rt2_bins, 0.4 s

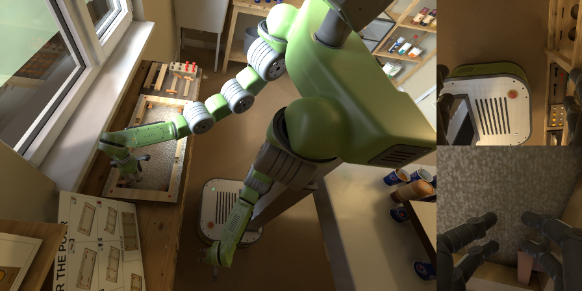R 538 72 814, -10 -3 -99, -31 95 0, 25, tips 18 -20 147, 18 21 146, -18 21 147, -18 -20 146. L 148 349 572, 0 0 -100, 99 -11 0, 126, tips 18 74 147, 18 -74 147, -18 -74 147, -18 74 147. Base. Camera 276 436 1636, -9 -57 -82, -99 -5 14

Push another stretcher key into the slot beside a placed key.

0 136 136 130 128 128 128 204 128 128 128 128 128 128 128 128 128 128 128 128 128 128 128 128 128 128 0 128 128 128 128 128 128 128 128 128 128 128 128 128 128 128
